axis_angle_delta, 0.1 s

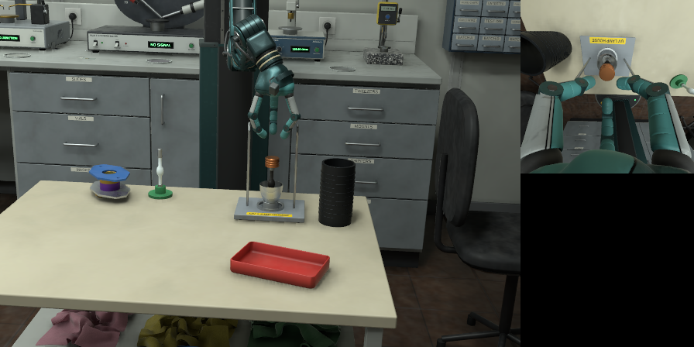R 561 47 209, 0 0 -100, -61 -79 0, 37, tips 0 -30 151, 22 13 151, -22 13 151. Base. Camera 2146 -159 602, -95 11 -30, 10 99 3

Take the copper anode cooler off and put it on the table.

position: 0.1 0.1 0.0; rotation: -0.71 0.66 -0.25 0.2; gripper: 4.8; thumb: 0.0 -0.2 0.1; index: 0.6 0.4 0.2; middle: -0.6 0.4 0.2
